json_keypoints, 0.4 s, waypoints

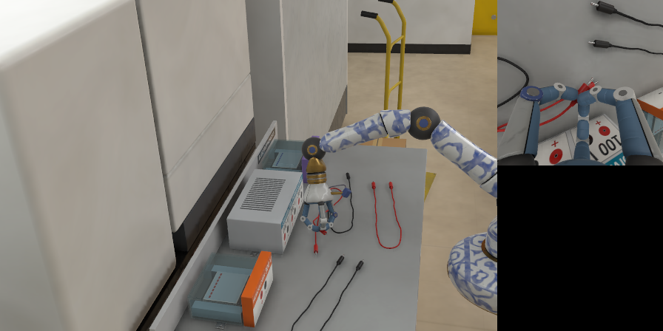R 604 71 51, -15 38 -91, 63 75 21, 3, tips 0 -12 133, 4 2 126, -6 10 133. Base. Camera 313 1602 1109, 28 -84 -47, -96 -28 -7
{"arm": {"points": [621.9, 25.6, 160.3, 596.9, 62.5, 48.3, 611.8, 80.0, 53.2], "thumb": [0.0, -12.4, 133.2], "index": [4.2, 2.1, 126.2], "middle": [-6.5, 10.3, 132.5]}, "base": [0.0, 0.0, 0.000]}

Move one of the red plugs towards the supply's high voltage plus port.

{"arm": {"points": [591.2, 25.1, 160.1, 567.3, 63.3, 48.5, 580.0, 78.2, 52.6], "thumb": [0.0, -7.0, 129.8], "index": [3.4, 1.8, 126.6], "middle": [-2.4, 3.3, 128.5]}}
